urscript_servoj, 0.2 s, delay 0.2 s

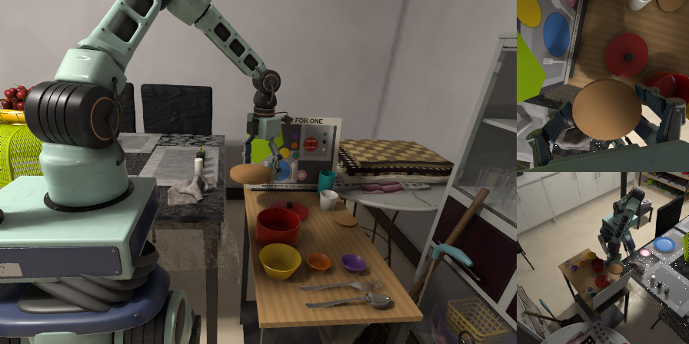R joints 16 44 -42 102 38 49 -18, 368 -365 866, -1 0 -100, -85 -53 1, 130. Torso joints 339. Base. Camera -494 -247 1248, 91 -12 -41, -10 -99 6
servoj([0.2759, 0.7726, -0.7392, 1.7788, 0.6559, 0.8637, -0.3063])
rq_move(14)
set_torso([0.339])
set_base([0.000, 0.000, 0.0000])

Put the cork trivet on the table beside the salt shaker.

servoj([0.0709, 0.7696, -0.7491, 1.7835, 0.6682, 0.8693, -0.1299])
rq_move(32)
set_base([0.000, 0.000, 0.0001])
